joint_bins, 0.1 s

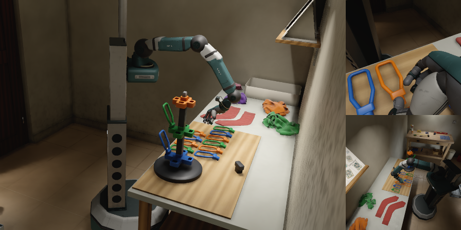R joints 31 72 72 71 -116, 417 -257 944, -49 -34 -81, -18 94 -29, 15, tips 17 26 107, 17 68 108, 6 43 74. Torso joints 848. Base. Camera -153 -1931 1727, 20 90 -39, 98 -18 7

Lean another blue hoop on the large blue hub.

124 132 124 130 104 38 128 128 128 128 128 128 128 128 128 128 128 128 128
